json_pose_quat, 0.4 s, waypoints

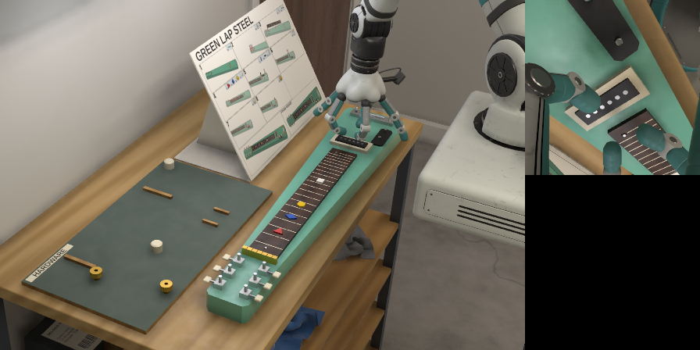R 427 -291 76, 1 7 -100, 2 100 7, 45, tips 0 -30 133, 103 -34 137, 18 24 133, -18 24 133, -104 -34 137. Base. Camera -56 1243 976, 35 -77 -54, -90 -44 4
{"arm": {"position": [0.427, -0.291, 0.076], "rotation": [0.005, 0.010, 0.999, 0.036], "gripper": 0.045, "thumb": [0.000, -0.030, 0.133], "index": [0.103, -0.034, 0.137], "middle": [0.018, 0.024, 0.133], "ring": [-0.018, 0.024, 0.133], "little": [-0.104, -0.034, 0.137]}, "base": [0.000, 0.000, 0.000]}

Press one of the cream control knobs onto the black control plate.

{"arm": {"position": [0.427, -0.291, 0.100], "rotation": [0.003, 0.010, 0.999, 0.037], "thumb": [0.000, -0.031, 0.133], "index": [0.112, -0.036, 0.130], "little": [-0.112, -0.036, 0.129]}}
